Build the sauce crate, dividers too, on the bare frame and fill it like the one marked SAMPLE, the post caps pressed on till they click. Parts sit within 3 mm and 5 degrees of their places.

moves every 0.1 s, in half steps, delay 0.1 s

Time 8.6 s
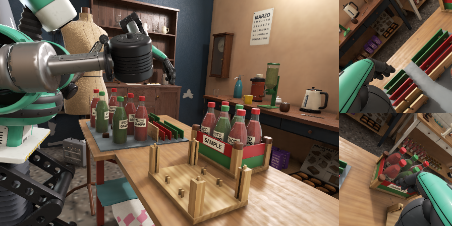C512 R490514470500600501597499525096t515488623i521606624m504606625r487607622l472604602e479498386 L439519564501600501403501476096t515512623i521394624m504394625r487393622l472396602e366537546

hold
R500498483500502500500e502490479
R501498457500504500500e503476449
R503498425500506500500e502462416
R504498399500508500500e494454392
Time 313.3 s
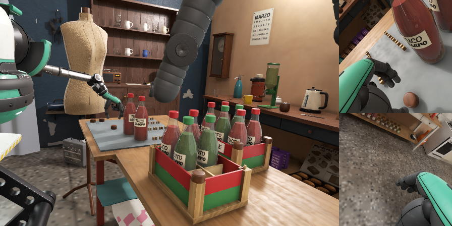C512 R516503285500600500600500496096t515488623i521606624m504606625r487607622l472604602e423474238 L429575552501600500403500476045t515483624i524423626m507423626r490460566l478460559e363507480

hold
hold
L500516500
L500532500e511488506
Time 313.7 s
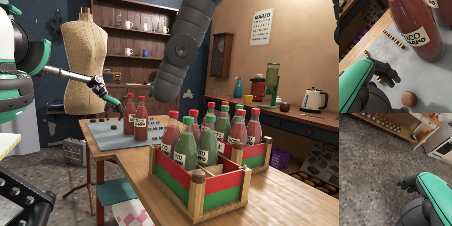C512 R516503285500600500600500496096t515488623i521606624m504606625r487607622l472604602e423474238 L429576552501600500403501476045t515483624i524423626m507423626r490460566l478460559e363507480

L500540500e522466515
L500538500e529454518
L498532499e530464516
L500524500
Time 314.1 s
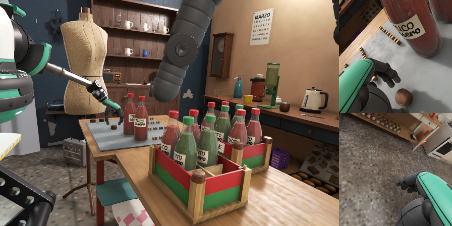C512 R516503285500600500600500496096t515488623i521606624m504606625r487607622l472604602e423474238 L429584552500600500403500476045t515483624i524423626m507423626r490460566l478460559e368500483

L500512500
hold
L500500500
Lt500496500i500503500m500504500
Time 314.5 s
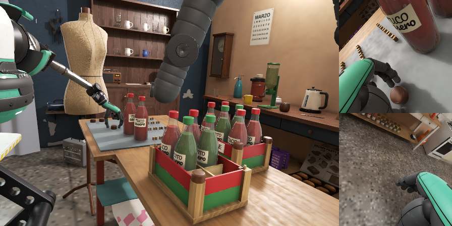C512 R516503285500600500600500496096t515488623i521606624m504606625r487607622l472604602e423474238 L429586552501600500403501476045t515483624i524423626m507423626r490460566l478460559e370499484

Lt500491500i500509500m500506500
Lt500494500i500511500m500506500
Lt500495500i500506500m500506500
Lt500496500i500503500m500505500
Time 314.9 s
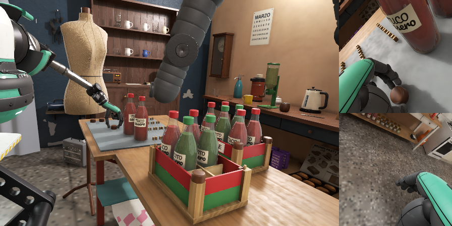C512 R516503285500600500600500496096t515488623i521606624m504606625r487607622l472604602e423474238 L429586552501600500403501476031t515477625i524432626m507429626r490460566l478460559e370499484

Lt500494499i499504499m500504499
Lt501482495i499510497m499509496r500500498l501500498
Lt503472490i498515495m499514494r500500497
Lt502476492i498512496m499511495l501500497
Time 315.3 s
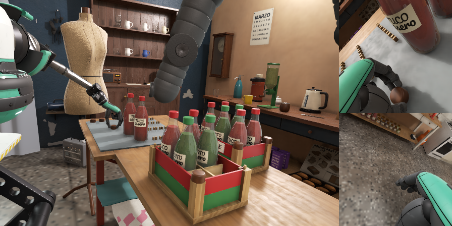C512 R516503285500600500600500496096t515488623i521606624m504606625r487607622l472604602e423474238 L429586552501600500403501476025t515474624i524434625m506433625r490460565l479460558e370499484

Lt502478493i498512497m500512496r500500497
Lt501480494m500511496r500500497l500500498
Lt501482494i499511497m500510496l500500498
Lt501485496i499509498m500508497r500500497l500500498
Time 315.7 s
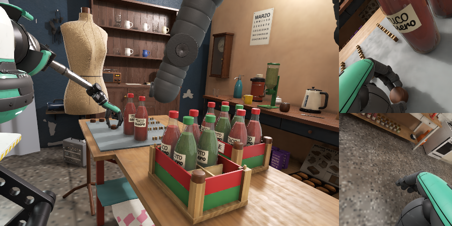C512 R516503285500600500600500496096t515488623i521606624m504606625r487607622l472604602e423474238 L429586552501600500403501476025t515473624i524435625m506433625r491460561l479460555e370499484

Lt500489497i499506498m500506498
Lt500496500i499502500m500502500r500500501l500500501
Lt501500500i500499500m500499500
Lt501500500i500498500m500499500
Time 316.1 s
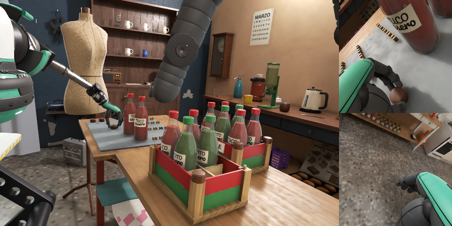C512 R516503285500600500600500496096t515488623i521606624m504606625r487607622l472604602e423474238 L429586552501600500403501476027t515475624i524434625m506432626r491460560l479460554e370499484

Lt500501500i500498500m500498500
Lt500502500i500498500m500498500
Lt500505500i500493500m500494500r500500501l500500501
Lt500508500i500491500m500492500r500500502l500500502
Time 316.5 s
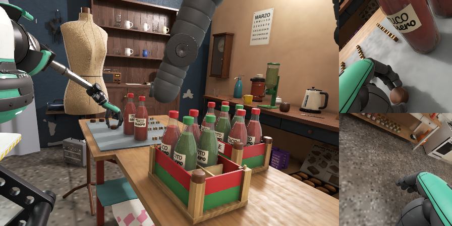C512 R516503285500600500600500496096t515488623i521606624m504606625r487607622l472604602e423474238 L429586552501600500403501476031t515477625i524432625m506430626r491460561l479460555e370499484

Lt500506500m500494500r499500503
Lr499500503l500500502
Lr500500502l500500502
Lr500500502
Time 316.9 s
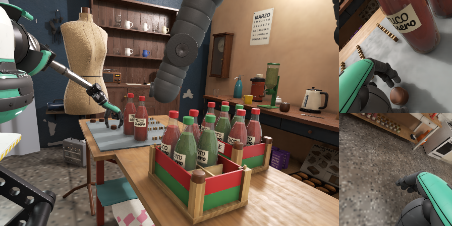C512 R516503285500600500600500496096t515488623i521606624m504606625r487607622l472604602e423474238 L429586552501600500403501476045t515484625i524423626m506423626r490460565l478460559e370499484

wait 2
L500484500l501501501
L500468500
L500456500e473498492
L501454498
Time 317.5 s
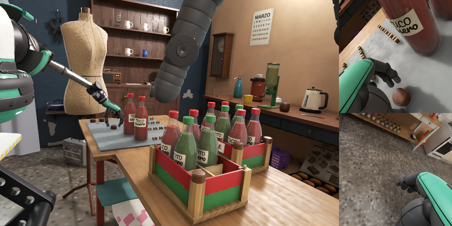C512 R516503285500600500600500496096t515488623i521606624m504606625r487607622l472604602e423474238 L429582552501600500403501476045t515484625i524423626m506423626r490460566l479461560e366499483

L500464500
L500478500
hold
hold
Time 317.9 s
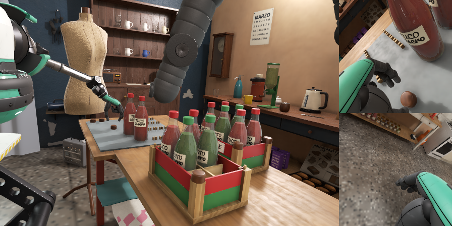C512 R516503285500600500600500496096t515488623i521606624m504606625r487607622l472604602e423474238 L429575552501600500403501476046t515484625i524423626m506423626r490460566l479461560e364499482

hold
hold
L500516500
L499532502
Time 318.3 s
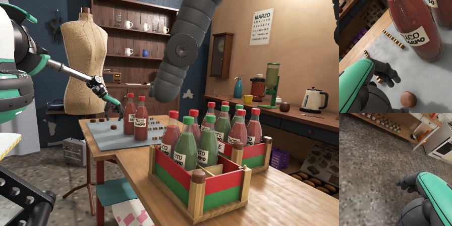C512 R516503285500600500600500496096t515488623i521606624m504606625r487607622l472604602e423474238 L429576552501600500403501475046t515484625i524423626m506423626r490460566l479461560e364499482

L499540502
L498536503
L499530502
L500524500
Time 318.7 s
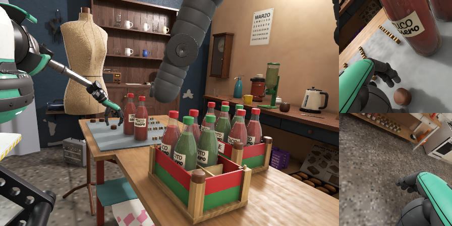C512 R516503285500600500600500496096t515488623i521606624m504606625r487607622l472604602e423474238 L429584552501600500403501476046t515484625i524423626m506423626r490460566l479461560e369498484

L500514500
hold
L498500499
Lt500497500i500503500m500503500
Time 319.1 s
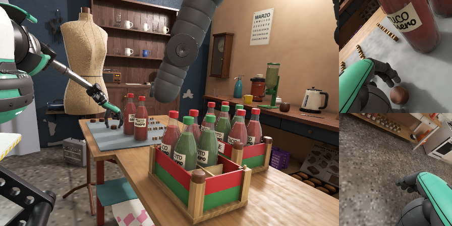C512 R516503285500600500600500496096t515488623i521606624m504606625r487607622l472604602e423474238 L429586552501600500403501476046t515484625i524423626m506423626r490460566l479461560e371498484

Lt500491500i500509500m500509500
Lt500496499i499502499m500502499
Lt501483496i499508498m500508497r500499498l500499498
Lt500498500i500504500m500504500r500499500l500499500
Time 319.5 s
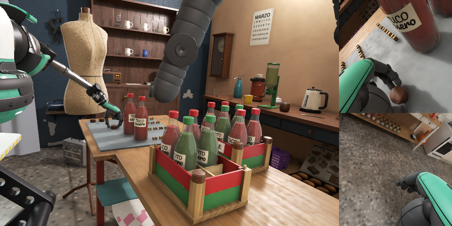C512 R516503285500600500600500496096t515488623i521606624m504606625r487607622l472604602e423474238 L429586552501600500403501476031t516475623i523429625m506429624r490460566l479461559e370498484

Lt499499501i500503501m500503501
Lt500495499i500501500m500502500
Lt502477492i499508497m500508496r500500497l500500498
Lt504464485i498515495m500515493
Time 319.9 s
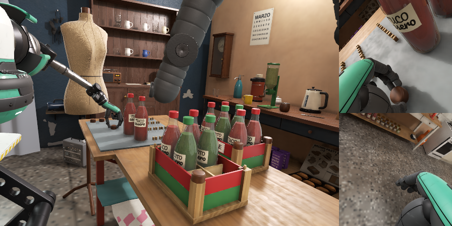C512 R516503285500600500600500496096t515488623i521606624m504606625r487607622l472604602e423474238 L429586552501600500403501476026t516472623i524432625m506431625r490459565l479460559e370498484

Li498516495m500516493l501500497
Lt503466486i497519494m500519493r500500497l501499498
Li497520494m499520492l501499498
Lt503468486i497518494m499519493r500500497l500500498
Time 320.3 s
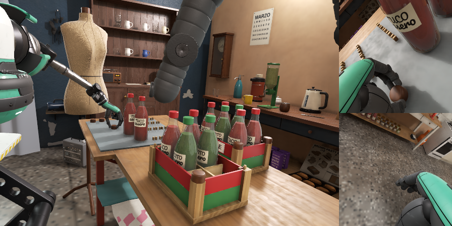C512 R516503285500600500600500496096t515488623i521606624m504606625r487607622l472604602e423474238 L429586552501600500403501476024t516471623i524432625m506431625r490460561l479459556e370498484

L500496500t503473489i498515496m500515494r500500497l500500498
L500474500t502478492i499511497m501512496l500500498
L501446498t501481494i499509498m500510497r500499497l500499498
L500414500t500483495m500509497l500499498
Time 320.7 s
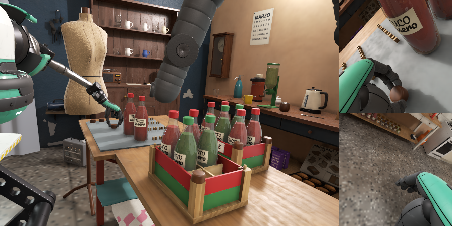C512 R516503285500600500600500496096t515488623i521606624m504606625r487607622l472604602e423474238 L429579552501600500403501476025t516471624i524432625m506431625r490459558l478459553e367499483

L500394500t500485496i499508498m500509497l500499498
L499384502t500487496i499507498m500508497r500499499
L499382502t501485496
L500382500t502482495i499508498m500510497r499499499
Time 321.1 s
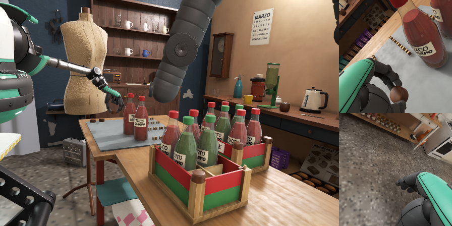C512 R516503285500600500600500496096t515488623i521606624m504606625r487607622l472604602e423474238 L428558552501600501403501475025t515472624i524432625m506431625r490458557l478458551e359498480

L501382498t502477492i498510497m500512495r499499499
L509384492t502476491i498511497
L518390481t502475491i498512497m500514495
L535406459498502499500
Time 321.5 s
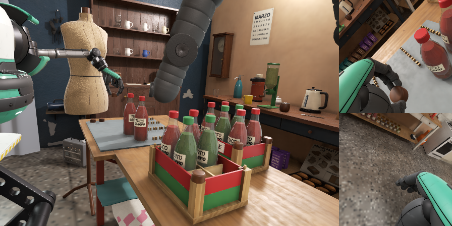C512 R516503285500600500600500496096t515488623i521606624m504606625r487607622l472604602e423474238 L429534550501600500403501475024t516471624i524432625m506431625r490458556l478458551e358496479

L551426438498504499500
L563454423499506502500
L571476416t502478493i498511497m500512496
L575492411500504500500t502480494i499510498
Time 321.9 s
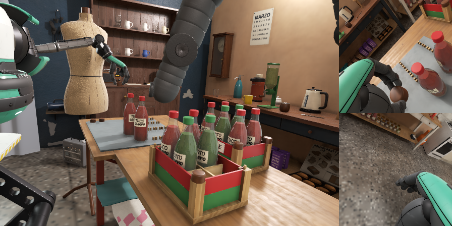C512 R516503285500600500600500496096t515488623i521606624m504606625r487607622l472604602e423474238 L441524536500600500402500478024t516472624i524433625m506431625r490458556l478458551e357495479

L576498410498504499500t501481494i499509498m500511496
L575500408498506499500t501483495i499508498m499510496
L575500408498506499500t501484496i498507498m499509497
L573500410t501485496e523498513
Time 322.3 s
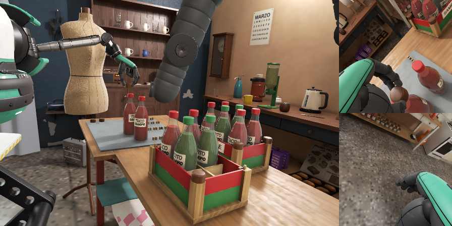C512 R516503285500600500600500496096t515488623i521606624m504606625r487607622l472604602e423474238 L456523517501600500402501481025t516472624i524433625m506432625r490458556l478458551e359494480

L573500410498504499500e530500516
L573498410500504500500
L573498410500506500500
L575500408
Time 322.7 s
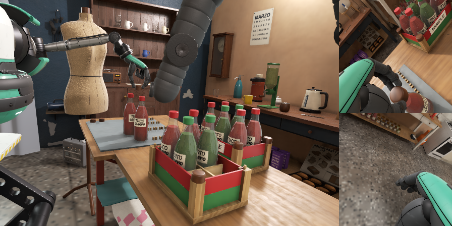C512 R516503285500600500600500496096t515488623i521606624m504606625r487607622l472604602e423474238 L471523499500600500401500484025t516472624i524433625m505432625r490458556l478458551e366493483

L573500410498504499500t501483495
L573500410498504499500
L575498411500506500500
L575498411
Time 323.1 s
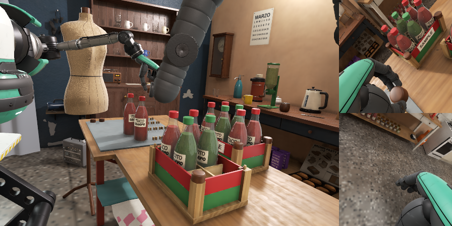C512 R516503285500600500600500496096t515488623i521606624m504606625r487607622l472604602e423474238 L489523478500600500401500488025t516472624i524433625m505432625r490458556l478458551e380491487

L573500410501504498500t501482495m500510497e582486509
L573500410500504497500e586482501
L573498410498504499500
L573500410500504500500
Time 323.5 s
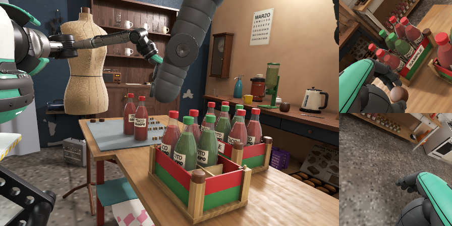C512 R516503285500600500600500496096t515488623i521606624m504606625r487607622l472604602e423474238 L502523461501600500401501490025t516472624i524432625m505431625r490458556l478458551e398487487

L573500410500504500500
L573500410500506500500t501484495m501509496
L573498410e593486469
L573498410500504497500e592482461
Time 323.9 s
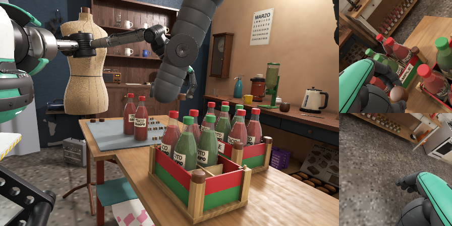C512 R516503285500600500600500496096t515488623i521606624m504606625r487607622l472604602e423474238 L517523443500600500400500493025t516472624i524432625m506431625r490458556l478458551e419485482

L573498410500504497500
L573498410500504497500t501481494i499508498m500510496r500499500
L573500410501504498500t501480493m500511496
L573500410501504498500t501479493i499509498
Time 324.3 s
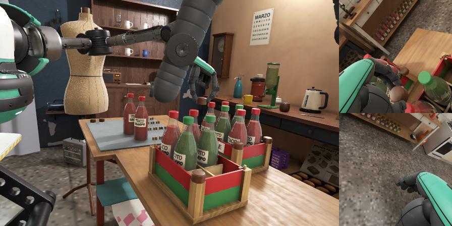C512 R516503285500600500600500496096t515488623i521606624m504606625r487607622l472604602e423474238 L532522424500600500400500496025t516472624i524433625m506431625r490457556l478458551e437483471

L573500410500504497500e577492425
L572502412498504499500
L571508413500504497500
L565528421501504498500
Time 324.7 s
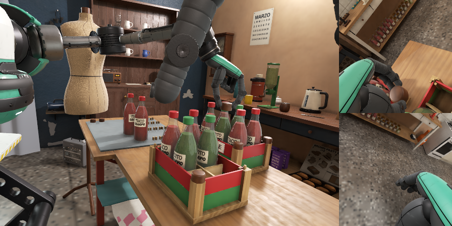C512 R516503285500600500600500496096t515488623i521606624m504606625r487607622l472604602e423474238 L547523406500600500400500499025t516472624i524433625m506431625r490457556l478458551e452483453

L558550433501504498500t501481494i499508498m499511496
L543572452
L528588471500502497500e518536464
L513594487
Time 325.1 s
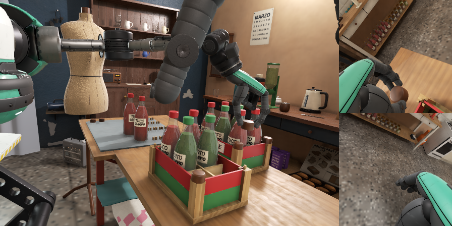C512 R516503285500600500600500496096t515488623i521606624m504606625r487607622l472604602e423474238 L556537394500600501400500501025t516472624i524433625m506431625r490457556l478458551e460489440

L504594498
L499580504
L499560502
L500532500
